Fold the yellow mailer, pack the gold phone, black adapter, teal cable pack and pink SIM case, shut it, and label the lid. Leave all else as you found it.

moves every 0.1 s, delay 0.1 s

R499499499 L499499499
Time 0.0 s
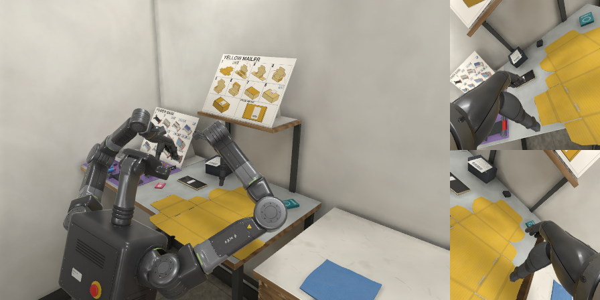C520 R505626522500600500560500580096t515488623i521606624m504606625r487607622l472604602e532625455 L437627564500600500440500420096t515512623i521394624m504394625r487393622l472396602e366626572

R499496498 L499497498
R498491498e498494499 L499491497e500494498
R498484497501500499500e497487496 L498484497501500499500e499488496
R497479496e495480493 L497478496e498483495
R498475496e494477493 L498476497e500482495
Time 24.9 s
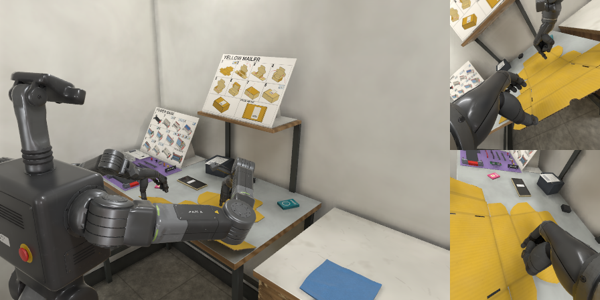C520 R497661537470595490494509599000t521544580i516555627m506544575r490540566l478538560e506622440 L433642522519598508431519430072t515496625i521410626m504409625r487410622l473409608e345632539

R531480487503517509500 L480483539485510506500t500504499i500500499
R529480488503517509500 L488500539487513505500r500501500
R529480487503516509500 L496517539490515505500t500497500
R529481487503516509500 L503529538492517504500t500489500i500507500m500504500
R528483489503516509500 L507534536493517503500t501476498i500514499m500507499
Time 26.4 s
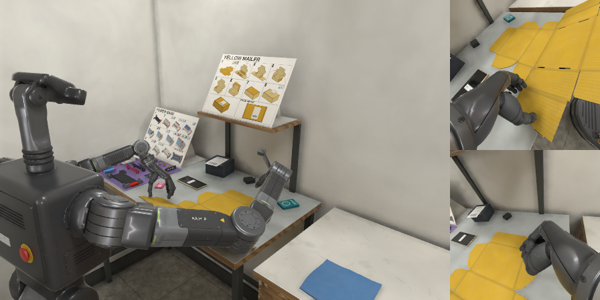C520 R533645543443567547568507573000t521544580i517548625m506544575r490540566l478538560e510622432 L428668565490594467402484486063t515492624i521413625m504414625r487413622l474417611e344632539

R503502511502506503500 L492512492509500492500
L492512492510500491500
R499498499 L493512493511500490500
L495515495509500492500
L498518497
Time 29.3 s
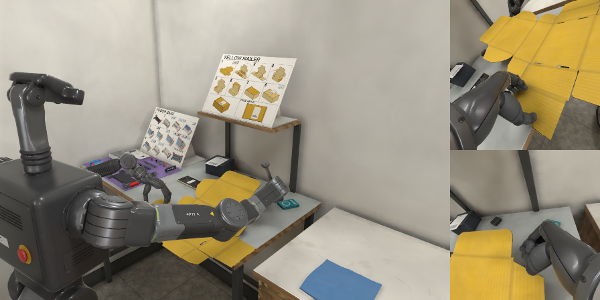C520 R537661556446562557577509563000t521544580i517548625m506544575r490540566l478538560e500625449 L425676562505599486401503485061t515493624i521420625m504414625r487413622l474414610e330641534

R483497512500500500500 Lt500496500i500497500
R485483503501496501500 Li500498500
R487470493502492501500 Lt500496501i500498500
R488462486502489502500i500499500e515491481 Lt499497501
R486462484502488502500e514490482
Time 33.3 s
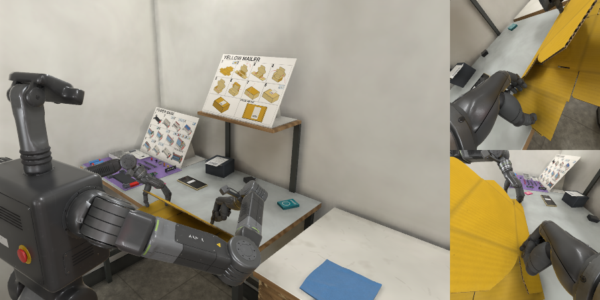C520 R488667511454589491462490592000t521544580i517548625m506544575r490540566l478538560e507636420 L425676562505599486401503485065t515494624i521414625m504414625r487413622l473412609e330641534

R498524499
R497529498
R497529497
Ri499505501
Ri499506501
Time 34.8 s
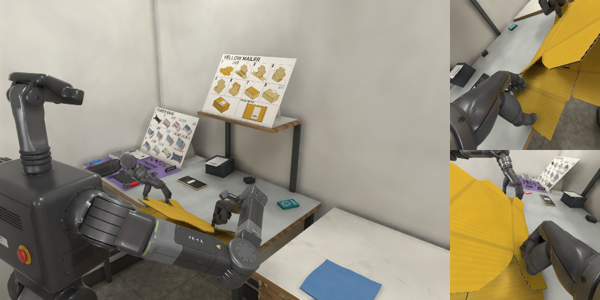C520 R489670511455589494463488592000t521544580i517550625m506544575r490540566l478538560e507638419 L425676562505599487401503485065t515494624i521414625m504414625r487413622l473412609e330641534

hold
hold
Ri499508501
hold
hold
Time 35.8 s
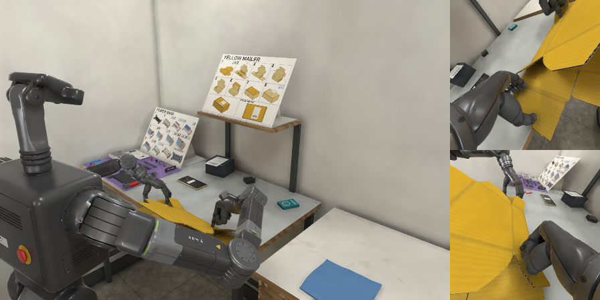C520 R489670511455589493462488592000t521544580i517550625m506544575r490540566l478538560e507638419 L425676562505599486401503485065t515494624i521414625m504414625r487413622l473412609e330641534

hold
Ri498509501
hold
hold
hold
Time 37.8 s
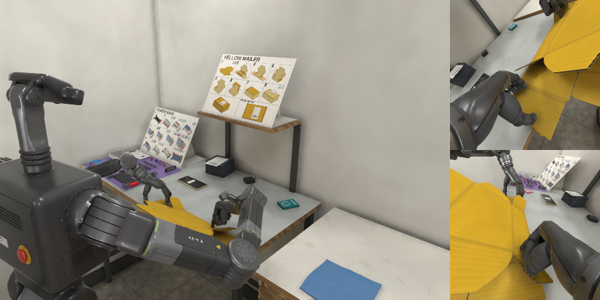C520 R489671511456589493462489592000t521544580i517551625m506544575r490540566l478538560e507638419 L425676562505599487401503485065t515494624i521414625m504414625r487413622l473412609e330641534

hold
hold
hold
Ri498509502
hold
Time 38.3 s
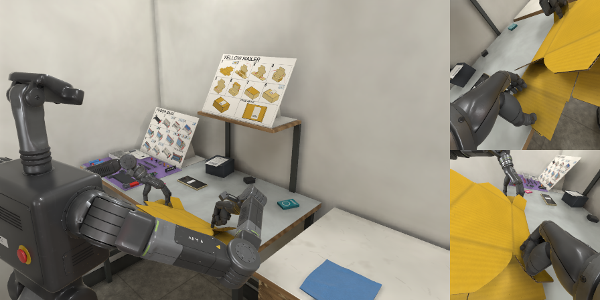C520 R489671511456589493462489592000t521544580i517551625m506544575r490540566l478538560e507638419 L425676562505599487401503485065t515494624i521414625m504414625r487413622l473412609e330641534

hold
Ri499508501
Ri499507501
hold
Ri498508501
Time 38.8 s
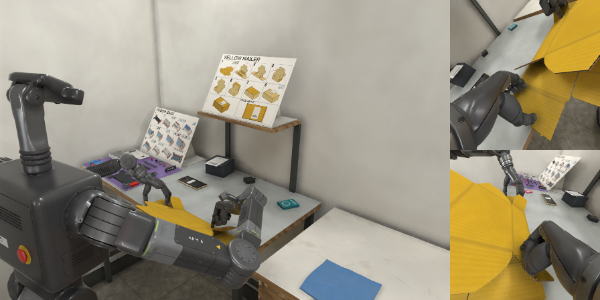C520 R489671511456589493462489592000t521544580i517550625m506544575r490540566l478538560e507638419 L425676562505599487401503485065t515494624i521414625m504414625r487413622l473412609e330641534

Ri499507501
hold
hold
hold
Ri498508501
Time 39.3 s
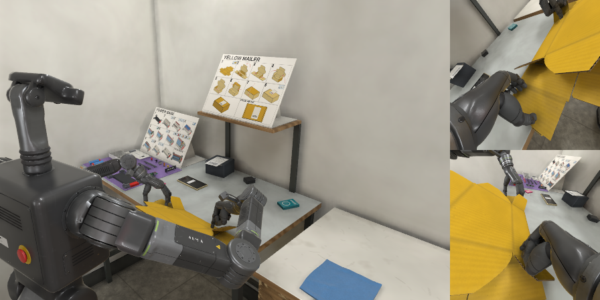C520 R489671511456589493462489592000t521544580i517550625m506544575r490540566l478538560e507638419 L425676562505599486401503485065t515494624i521414625m504414625r487413622l473412609e330641534

hold
hold
hold
hold
R497510499
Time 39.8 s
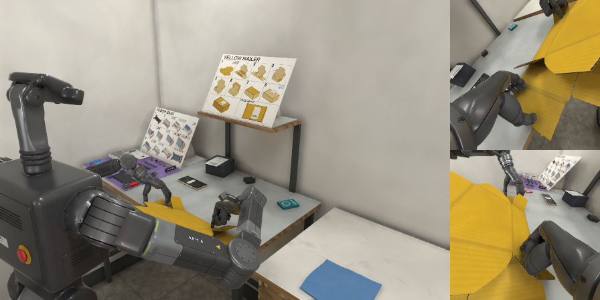C520 R489671511456589493462489592000t521544580i517550625m506544575r490540566l478538560e507638419 L425676562505599486401503485065t515494624i521414625m504414625r487413622l473412609e330641534

hold
hold
hold
Ri498509501
hold
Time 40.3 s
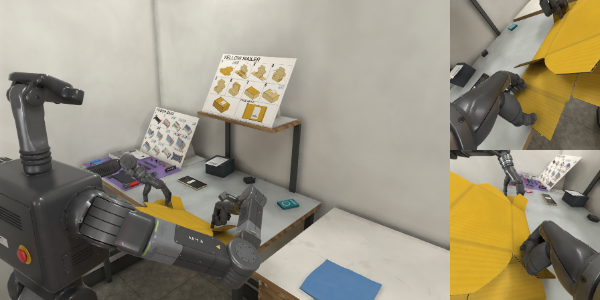C520 R489671511456589493462489592000t521544580i517550625m506544575r490540566l478538560e507638419 L425676562505599486401503485065t515494624i521414625m504414625r487413622l473412609e330641534

hold
hold
hold
hold
hold
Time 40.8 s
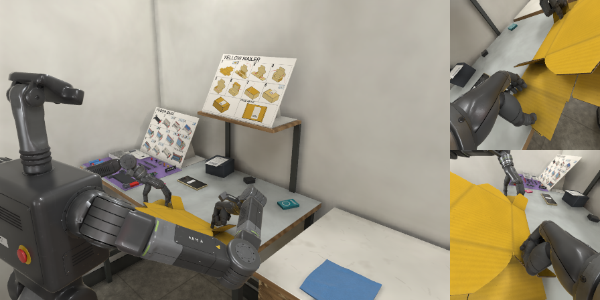C520 R489671511456589492462489592000t521544580i517550625m506544575r490540566l478538560e507638419 L425676562505599486401503485065t515494624i521414625m504414625r487413622l473412609e330641534

R497500499
R498490500497500501500
R500483503494500505500
R503477506491501510500
R506475508489502513500
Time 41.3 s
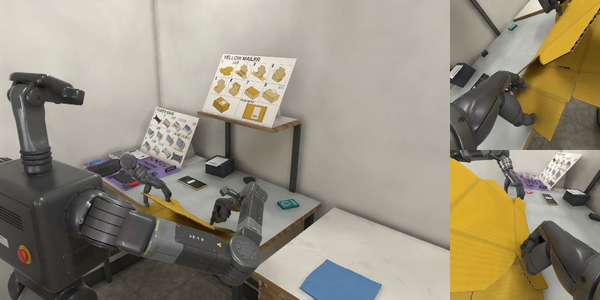C520 R489667511452587488462492592000t521544580i516554626m506544575r490540566l478538560e507637420 L425676562505599486401503485065t515494624i521414625m505415625r487413622l473412609e330641534

R508472510489502514500i499504500
R511468513491502512500
R513466515494503509500i500498500
R517469518496503505500i501495499
R520474520498503502500i501494498
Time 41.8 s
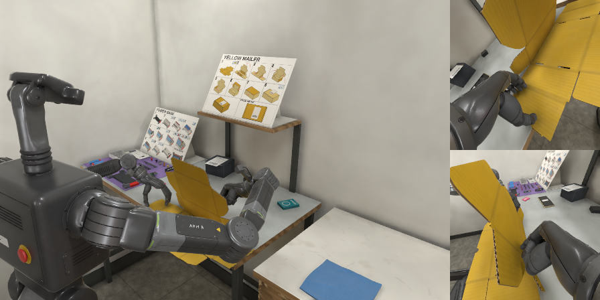C520 R493651516435573478467499595000t521544580i516553626m506544575r490540566l478538560e507630432 L425676562505599486401503485065t515494624i521414625m505415625r487413622l473412609e330641534

R526483522500504499500
R529491522501505498500
R520497515500504498500i500499500
R507499506i500500501
hold
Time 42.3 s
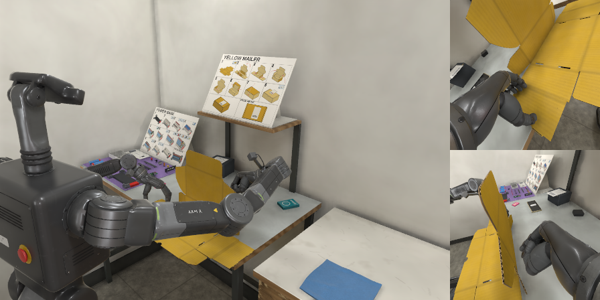C520 R504645525434573482473500596000t521544580i517548625m506544575r490540566l478538560e504619446 L425676562505599486401503485065t515495624i521414625m505415625r487413622l473412609e330641534

hold
hold
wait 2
R500501501
hold
hold
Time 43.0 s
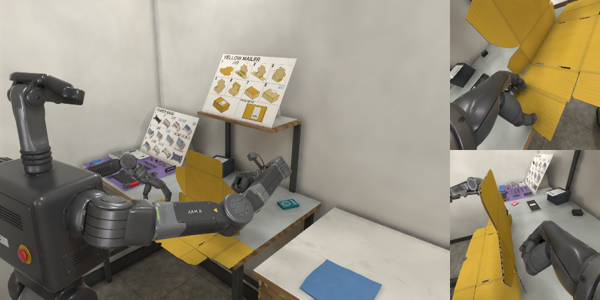C520 R504645524435573482473500596000t521544580i517547624m506544575r490540566l478538560e504619446 L425676562505599486401503485065t515495624i521414625m505415625r487413622l473412609e330641534

hold
R513500489504500498500
R527500477508499496500
R537500469510500495500e515499472
R535500469510499495500
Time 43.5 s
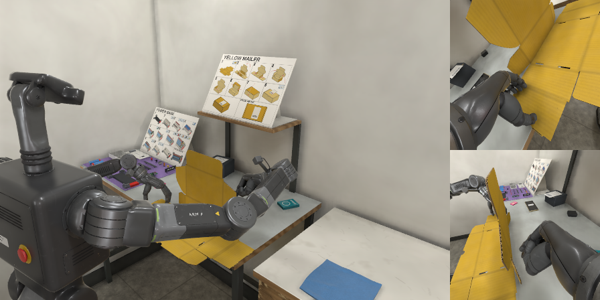C520 R511645519437577487473494596000t521544580i517547624m506544575r490540566l478538560e506620442 L425676562505599486401503485065t515495624i521414625m505415625r487413622l473412609e330641534

R527502468511497494500
R514503469511495493500
R498504469511492490500
R483504471511490489500
R475505472511489488500
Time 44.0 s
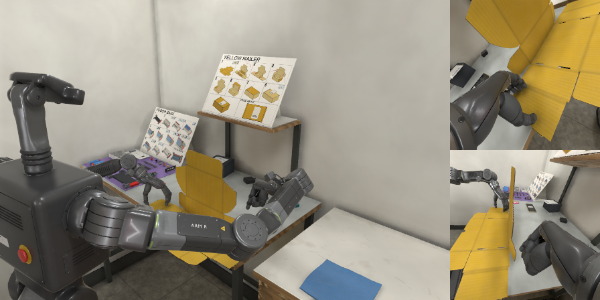C520 R520647503449586498463480591000t521544580i517547624m506544575r490540566l478538560e512623425 L425676562505599486401503485065t515495624i521414625m505415625r487413622l473412609e330641534

R473506473511489489500
R474506473511489489500e501504457
R473506475511488489500e500500458
R471507483511489488500
R467508495511490488500
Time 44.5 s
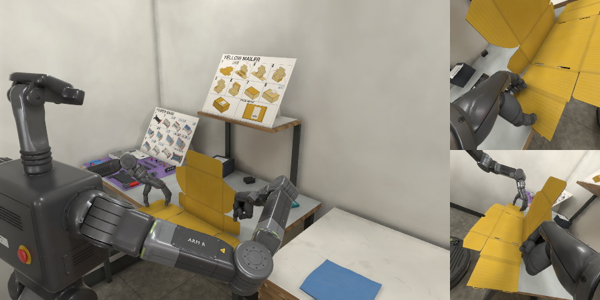C520 R508651490467594508442473577000t521544580i517547624m506544575r490540566l478538560e513627402 L425676562505599486401503485065t515495624i521414625m505415625r487413622l473412609e330641534

R462510513510493487500
R460511529509495487500
R457512538509495488500
R458511540509496488500
R458511539509496487500
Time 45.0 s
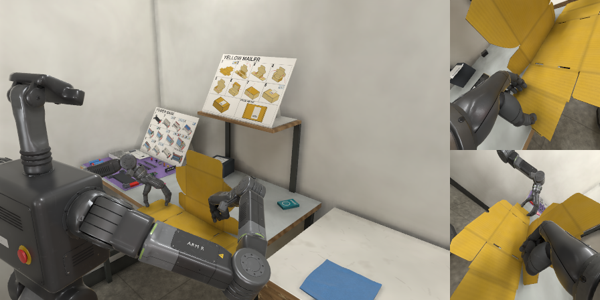C520 R489656500487597522428476565000t521544580i517547624m506544575r490540566l478538560e511631400 L425676562505599486401503485065t515494624i521414625m505414625r487413622l473412609e330641534

R460512538509496487500
R465517538508497489500
R472524535507497491500
R488532527505498494500
R501537517
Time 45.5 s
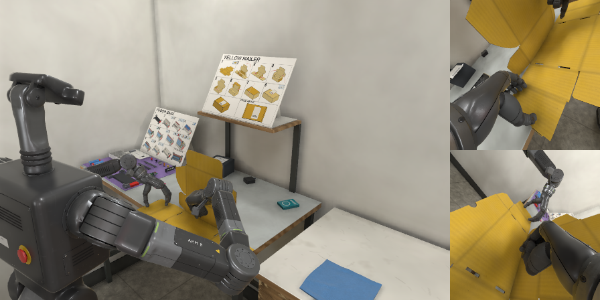C520 R472665518504594534420482557000t521544580i517547624m506544575r490540566l478538560e506640416 L425676562505599486401503485065t515494624i521414625m505414625r487413622l473412609e330641534

R507533508
R505526502 L498512499t500498501m499499500l499499500
R502522499e497504495 L498496500499501499500t500503502i500495501m499494501r500495500l499496498
R500520498 L499479499t500511501i500486501m499486501r500487501l500490496
R501521497 L500472490501494497500t500518499i500485500m500482501r500482500l501490496
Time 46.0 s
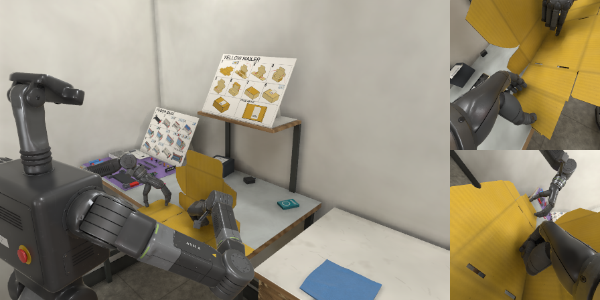C520 R474677521504593537420481556000t521544580i518545624m506544575r490540566l478538560e503645417 L424675562505599486401503486070t515496625i521410626m504411626r487410622l472410609e330641535

Ri500502501 L501478477502486497500t500514498i500489498m500486499l499487494
L501489469503482497500i500494498r500493499l499492496
Ri499503501 L501493467504481496500
Ri499504501 L501495467504481496500m500499500
Ri499505502 L501495467503480496500
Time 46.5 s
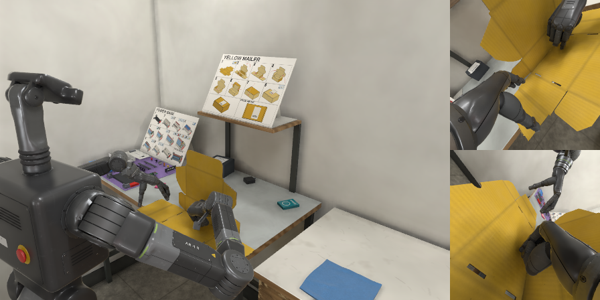C520 R474676521504592538420480556000t521544580i518545624m506544575r490540566l478538560e503645416 L425666549513599494408510462096t515512623i521397625m504394625r487394622l472396602e322641533

L502495467503480497500
R502521498i499505502 L503496465504480497500
L506499461505481496500
L510503457506483496500e529528484
Ri499506502 L516511453508487496500e535530479
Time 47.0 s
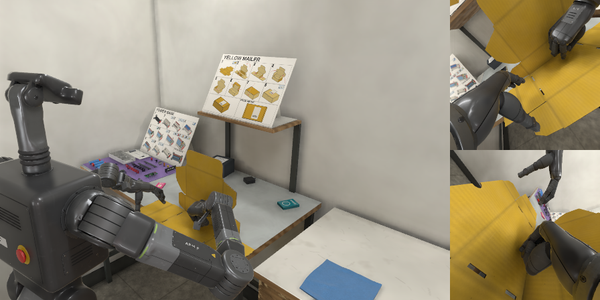C520 R474676521504592538420480556000t521544580i518546624m506544575r490540566l478538560e503645416 L426664530521598507427520435096t515512623i521397625m504393625r487394622l472396602e325650526

L522517451510492496500e538531474
L526522450511496496500e537530470
Ri499507502 L525521456511498497500e532524471
L517515472507499498500
Ri499507502 L507506491
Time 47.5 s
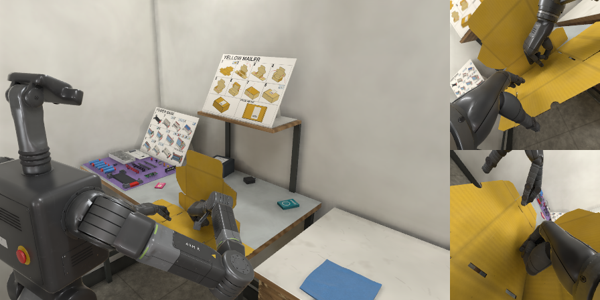C520 R474677521504592538420480556000t521544580i517547624m506544575r490540566l478538560e503645416 L437672507526593526436537432096t515512623i521397625m504394625r487393622l472396602e342665514

Ri499507502
Ri499508502
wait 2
Ri499507502
L501500504
hold
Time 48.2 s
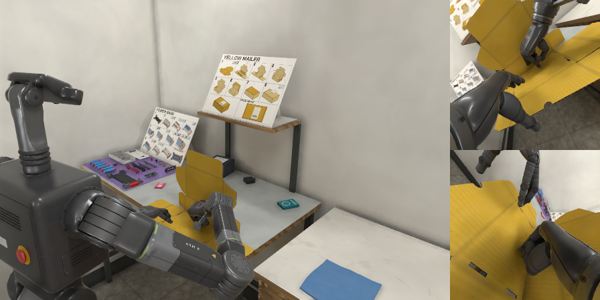C520 R474677521504592538420480556000t521544580i517547624m506544575r490540566l478538560e503645416 L438673506526593527437538432096t515512623i521397625m504394625r487393622l472396602e344666512

hold
Ri499508502
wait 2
L502507504
L504513507
L506515509
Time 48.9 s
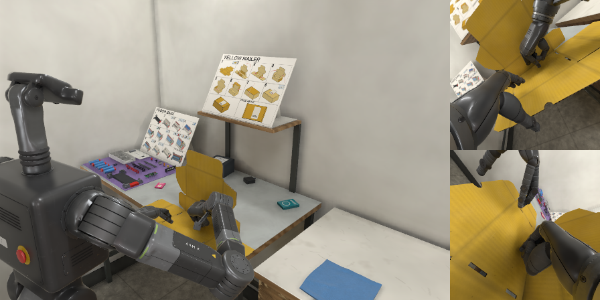C520 R474677521504592538420480556000t521544580i517546624m506544575r490540566l478538560e503645416 L438674507526593527437538432096t515512623i521397625m504394625r487393622l472396602e344666512

Ri499509502 L507512510
L509507511
L509502512t500498501i500502500m500503500r500502500l500502501
L507492509499500501500t500499500i500503500m500505500r500505500l500503502
L505483507498500502500t501496501i500503500m500505500e512493509
